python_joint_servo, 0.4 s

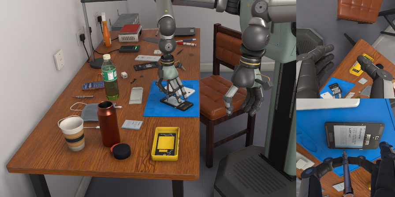R joints 102 39 -110 113 -72 1 47, 491 -174 59, 6 3 -100, -44 90 0, 5, tips 0 -13 129, 23 81 144, 0 10 131, -23 81 144. L joints 139 55 -126 125 -76 15 -26, 472 291 216, 18 0 -98, 98 -2 18, 52, tips 0 36 145, 23 -34 146, 0 -34 146, -23 -34 146. Torso joints 628. Base. Camera 1056 971 770, -33 -80 -49, -90 42 -8
right.servo_j([1.775, 0.680, -1.920, 1.973, -1.263, 0.011, 0.823])
right.gripper.move(0.005)
right.move_thumb(0.000, -0.013, 0.129)
right.move_index(0.023, 0.081, 0.144)
right.move_middle(0.000, 0.010, 0.131)
right.move_ring(-0.023, 0.081, 0.144)
left.servo_j([2.430, 0.963, -2.202, 2.185, -1.319, 0.264, -0.450])
left.gripper.move(0.052)
left.move_thumb(0.000, 0.036, 0.145)
left.move_index(0.023, -0.034, 0.146)
left.move_middle(0.000, -0.034, 0.146)
left.move_ring(-0.023, -0.034, 0.146)
torso.move(0.628)
base.move(0.000, 0.000, 0.000)

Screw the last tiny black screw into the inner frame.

right.servo_j([1.835, 0.600, -2.009, 1.943, -1.246, 0.038, 1.833])
right.gripper.move(0.000)
right.move_thumb(0.000, 0.008, 0.112)
right.move_index(0.023, 0.082, 0.144)
right.move_middle(0.000, -0.023, 0.098)
right.move_ring(-0.023, 0.082, 0.144)
left.servo_j([2.430, 0.962, -2.202, 2.185, -1.319, 0.264, -0.449])
left.move_middle(0.000, -0.034, 0.147)
left.move_ring(-0.023, -0.034, 0.147)
